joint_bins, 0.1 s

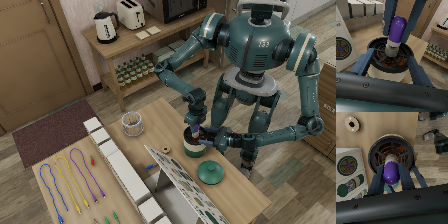R joints 65 26 -67 98 -112 104 165, 454 -90 973, 0 0 -100, -99 17 0, 28. L joints 31 28 -53 91 -73 40 -71, 449 -46 938, 12 -96 -25, -99 -12 0, 71. Torso joints 459. Base. Camera 1155 267 1944, -55 -40 -73, -53 84 -6

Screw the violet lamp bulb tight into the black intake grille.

128 128 128 128 128 128 128 61 128 128 128 128 128 128 128 164 128 128 128 128
